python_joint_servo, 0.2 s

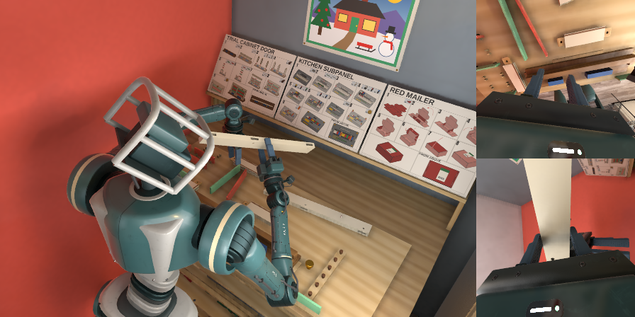R joints 16 23 -20 109 -32 13 -11, 535 -101 353, 65 57 51, 24 48 -84, 53. L joints 88 9 -75 68 86 -101 23, 527 12 260, -3 -6 -100, -58 -81 7, 45. Torso joints 433. Base. Camera -528 -510 1154, 72 34 -61, 45 -89 3
right.servo_j([0.288, 0.400, -0.352, 1.908, -0.559, 0.224, -0.185])
right.gripper.move(0.053)
left.servo_j([1.536, 0.162, -1.304, 1.184, 1.501, -1.765, 0.399])
left.gripper.move(0.045)
torso.move(0.433)
base.move(0.000, 0.000, 0.000)

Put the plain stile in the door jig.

right.servo_j([0.363, 0.546, -0.546, 1.895, -0.605, 0.121, -0.149])
right.gripper.move(0.042)
left.servo_j([1.583, 0.018, -1.310, 0.988, 1.517, -1.772, 0.224])
